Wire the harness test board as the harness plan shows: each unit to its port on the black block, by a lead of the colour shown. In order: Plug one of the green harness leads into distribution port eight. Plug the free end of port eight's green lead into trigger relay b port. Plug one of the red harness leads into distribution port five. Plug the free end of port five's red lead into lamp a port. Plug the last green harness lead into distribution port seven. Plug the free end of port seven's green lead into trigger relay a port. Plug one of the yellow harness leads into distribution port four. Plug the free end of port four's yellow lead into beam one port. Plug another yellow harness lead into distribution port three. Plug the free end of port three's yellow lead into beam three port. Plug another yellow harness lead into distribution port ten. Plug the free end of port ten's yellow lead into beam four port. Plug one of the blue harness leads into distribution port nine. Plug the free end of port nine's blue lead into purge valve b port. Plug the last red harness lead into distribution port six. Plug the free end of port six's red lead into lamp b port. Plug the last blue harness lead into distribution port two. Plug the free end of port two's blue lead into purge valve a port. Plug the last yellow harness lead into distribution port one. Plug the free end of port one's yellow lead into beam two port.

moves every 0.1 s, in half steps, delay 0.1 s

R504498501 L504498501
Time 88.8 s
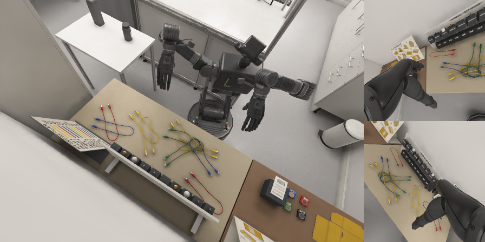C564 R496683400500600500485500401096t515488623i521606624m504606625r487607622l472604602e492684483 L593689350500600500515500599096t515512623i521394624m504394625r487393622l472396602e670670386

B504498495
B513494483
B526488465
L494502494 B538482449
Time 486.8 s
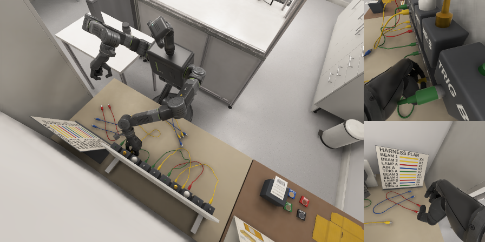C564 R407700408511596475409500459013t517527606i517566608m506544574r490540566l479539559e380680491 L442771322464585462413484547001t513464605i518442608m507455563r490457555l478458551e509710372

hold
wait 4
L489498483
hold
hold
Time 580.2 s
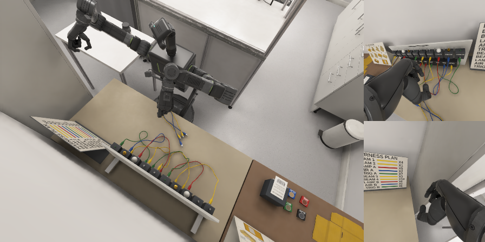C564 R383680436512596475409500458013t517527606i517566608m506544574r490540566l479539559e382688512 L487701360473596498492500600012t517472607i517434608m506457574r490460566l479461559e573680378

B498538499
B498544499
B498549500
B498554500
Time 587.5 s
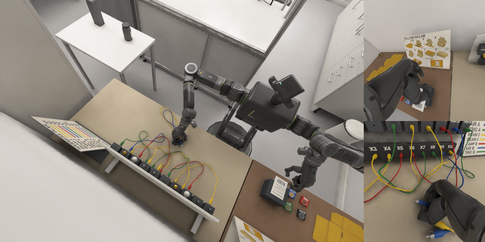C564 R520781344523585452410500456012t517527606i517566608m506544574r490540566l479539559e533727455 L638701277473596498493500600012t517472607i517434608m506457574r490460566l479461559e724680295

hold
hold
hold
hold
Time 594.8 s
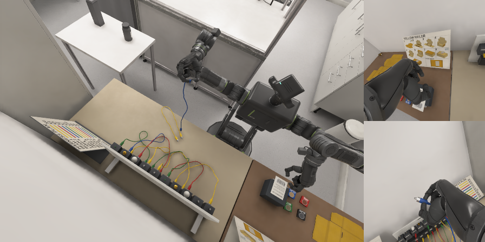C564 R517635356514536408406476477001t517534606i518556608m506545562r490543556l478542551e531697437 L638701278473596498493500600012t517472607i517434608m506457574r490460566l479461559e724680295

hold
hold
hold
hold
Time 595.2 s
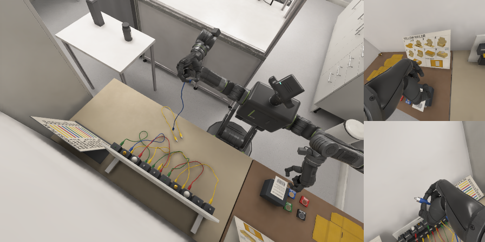C564 R517635356514536408406476477001t517534606i518556608m506545562r490543556l478542551e531697437 L638701277473596498493500600012t517472607i517434608m506457574r490460566l479461559e724680295

hold
hold
hold
hold
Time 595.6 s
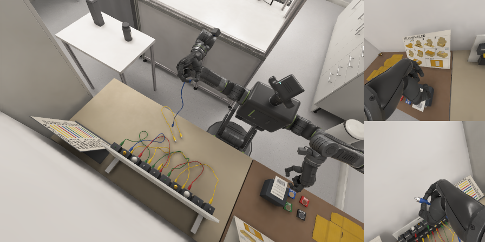C564 R517635356514536408406476477001t517534606i518556608m506545562r490543556l478542551e531697437 L638701277473596498493500600012t517472607i517434608m506457574r490460566l479461559e724680295

hold
hold
hold
hold
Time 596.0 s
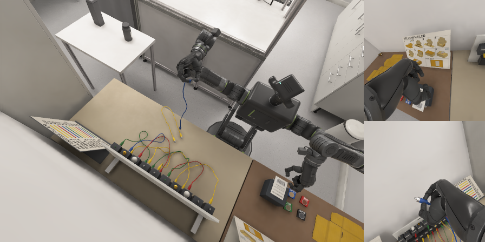C564 R517635356514536408406476477001t517534606i518556608m506545562r490543556l478542551e531697437 L638701277473596498493500600012t517472607i517434608m506457574r490460566l479461559e724680295

hold
hold
hold
hold
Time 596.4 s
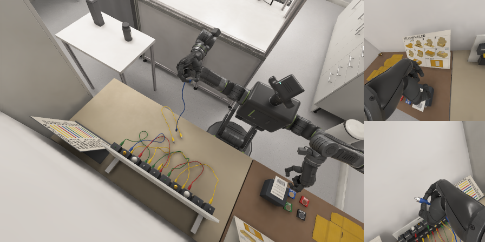C564 R517635356514536408406476477001t517534606i518556608m506545562r490543556l478542551e531697437 L638701277473596498493500600012t517472607i517434608m506457574r490460566l479461559e724680295

hold
hold
hold
hold
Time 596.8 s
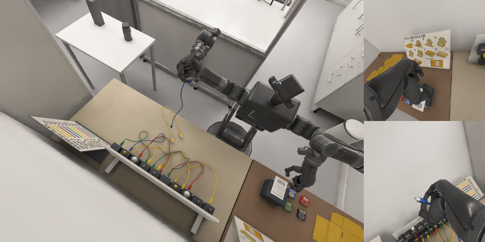C564 R517635356514536408406476477001t517534606i518556608m506545562r490543556l478542551e531697437 L638701278473596498493500600012t517472607i517434608m506457574r490460566l479461559e724680295

hold
hold
hold
hold
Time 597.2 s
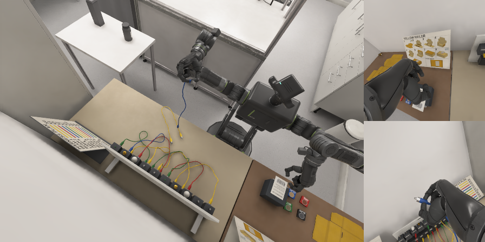C564 R517635356514536408406476477001t517534606i518556608m506545562r490543556l478542551e531697437 L638701278473596498493500600012t517472607i517434608m506457574r490460566l479461559e724680295

hold
hold
hold
hold
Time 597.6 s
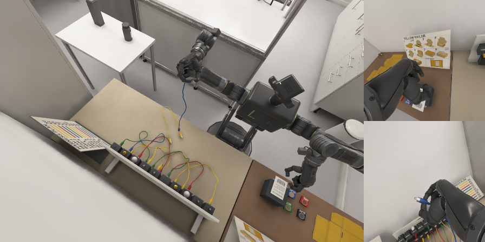C564 R517635356514536408406476477001t517534606i518556608m506545562r490543556l478542551e531697437 L638701277473596498493500600012t517472607i517434608m506457574r490460566l479461559e724680295

hold
hold
hold
hold
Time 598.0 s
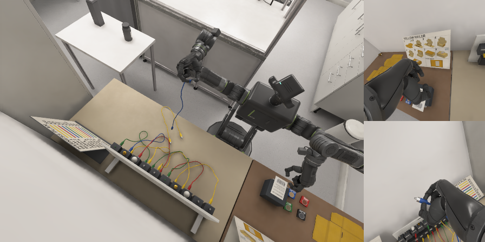C564 R517635356514536408406476477001t517534606i518556608m506545562r490543556l478542551e531697437 L638701277473596498493500600012t517472607i517434608m506457574r490460566l479461559e724680295

hold
hold
hold
hold
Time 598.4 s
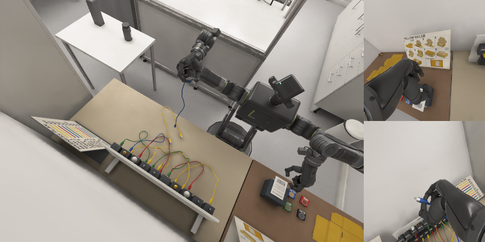C564 R517635356514536408406476477001t517534606i518556608m506545562r490543556l478542551e531697437 L638701277473596498493500600012t517472607i517434608m506457574r490460566l479461559e724680295

hold
hold
hold
hold
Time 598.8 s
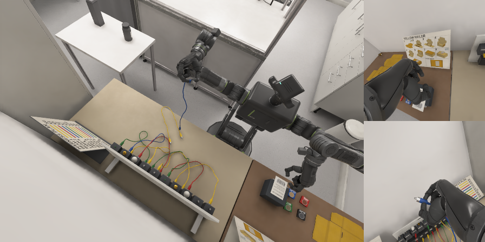C564 R517635356514536408406476477001t517534606i518556608m506545562r490543556l478542551e531697437 L638701277473596498493500600012t517472607i517434608m506457574r490460566l479461559e724680295

hold
hold
hold
hold
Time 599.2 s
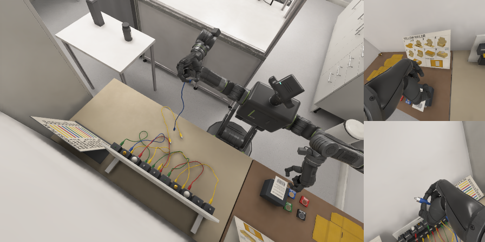C564 R517635356514536408406476477001t517534606i518556608m506545562r490543556l478542551e531697437 L638701277473596498493500600012t517472607i517434608m506457574r490460566l479461559e724680295

hold
hold
hold
hold
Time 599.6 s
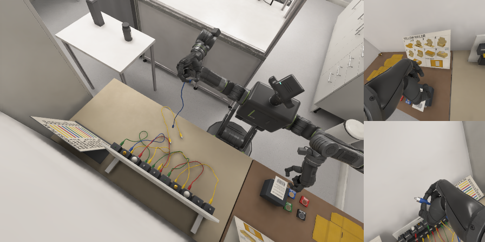C564 R517635356514536408406476477001t517534606i518556608m506545562r490543556l478542551e531697437 L638701277473596498493500600012t517472607i517434608m506457574r490460566l479461559e724680295

hold
hold
hold
hold
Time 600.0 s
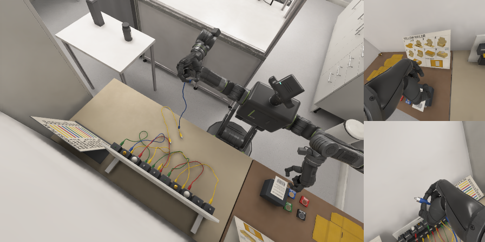C564 R517635356514536408406476477001t517534606i518556608m506545562r490543556l478542551e531697437 L638701277473596498493500600012t517472607i517434608m506457574r490460566l479461559e724680295

hold
hold
hold
hold
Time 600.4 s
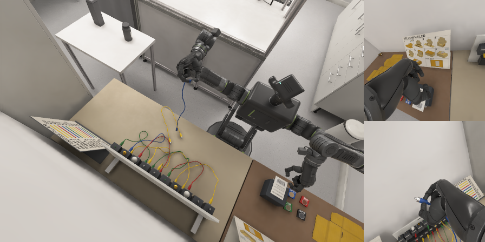C564 R517635356514536408406476477001t517534606i518556608m506545562r490543556l478542551e531697437 L638701277473596498493500600012t517472607i517434608m506457574r490460566l479461559e724680295

hold
hold
hold
hold
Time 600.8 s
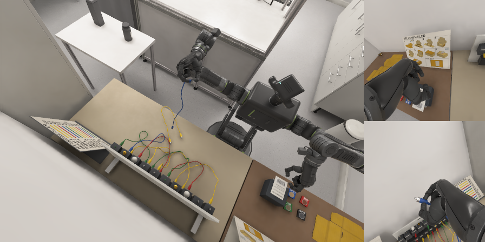C564 R517635356514536408406476477001t517534606i518556608m506545562r490543556l478542551e531697437 L638701277473596498493500600012t517472607i517434608m506457574r490460566l479461559e724680295

hold
hold
hold
hold
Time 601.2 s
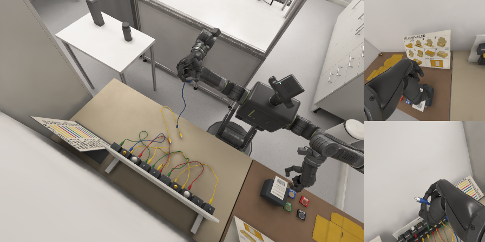C564 R517635356514536408406476477001t517534606i518556608m506545562r490543556l478542551e531697437 L638701277473596498493500600012t517472607i517434608m506457574r490460566l479461559e724680295

hold
hold
hold
hold
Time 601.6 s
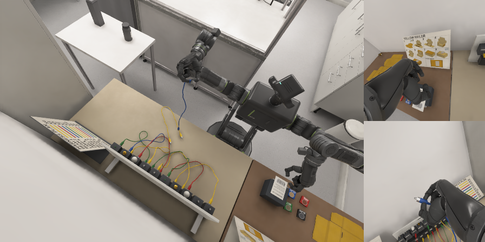C564 R517635356514536408406476477001t517534606i518556608m506545562r490543556l478542551e531697437 L638701277473596498493500600012t517472607i517434608m506457574r490460566l479461559e724680295

hold
hold
hold
hold
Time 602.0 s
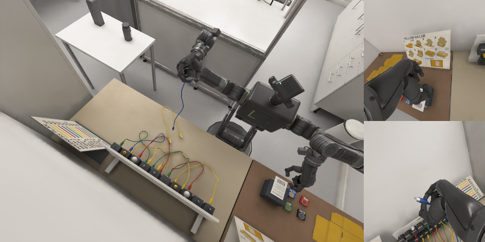C564 R517635356514536408406476477001t517534606i518556608m506545562r490543556l478542551e531697437 L638701278473596498493500600012t517472607i517434608m506457574r490460566l479461559e724680295

hold
hold
hold
hold
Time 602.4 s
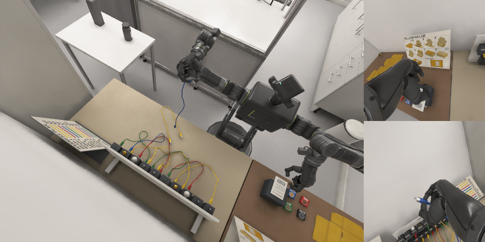C564 R517635356514536408406476477001t517534606i518556608m506545562r490543556l478542551e531697437 L638701278473596498493500600012t517472607i517434608m506457574r490460566l479461559e724680295

hold
hold
hold
hold
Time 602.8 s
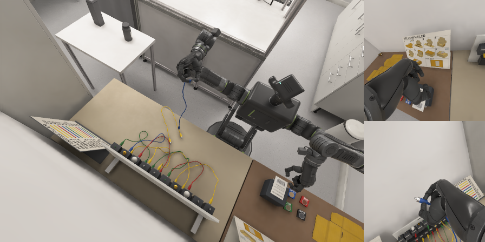C564 R517635356514536408406476477001t517534606i518556608m506545562r490543556l478542551e531697437 L638701277473596498493500600012t517472607i517434608m506457574r490460566l479461559e724680295

hold
hold
hold
hold
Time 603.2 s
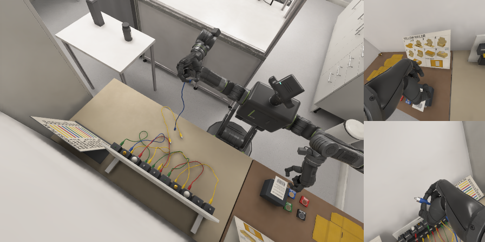C564 R517635356514536408406476477001t517534606i518556608m506545562r490543556l478542551e531697437 L638701277473596498493500600012t517472607i517434608m506457574r490460566l479461559e724680295

hold
hold
hold
hold
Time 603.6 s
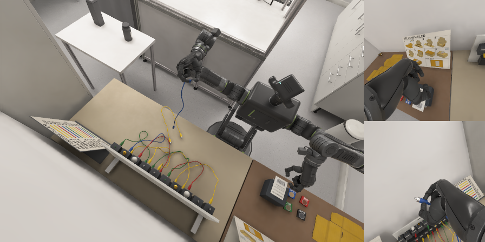C564 R517635356514536408406476477001t517534606i518556608m506545562r490543556l478542551e531697437 L638701278473596498493500600012t517472607i517434608m506457574r490460566l479461559e724680295

hold
hold
hold
hold
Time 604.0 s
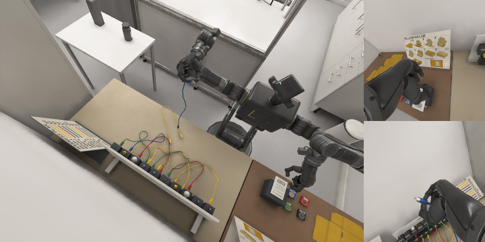C564 R517635356514536408406476477001t517534606i518556608m506545562r490543556l478542551e531697437 L638701277473596498493500600012t517472607i517434608m506457574r490460566l479461559e724680295

hold
hold
hold
hold
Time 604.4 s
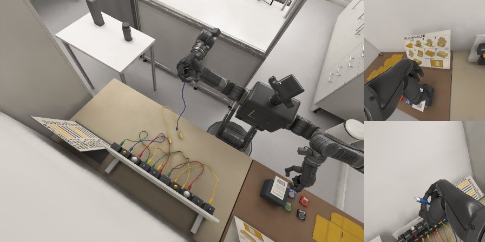C564 R517635356514536408406476477001t517534606i518556608m506545562r490543556l478542551e531697437 L638701277473596498493500600012t517472607i517434608m506457574r490460566l479461559e724680295

hold
hold
hold
hold
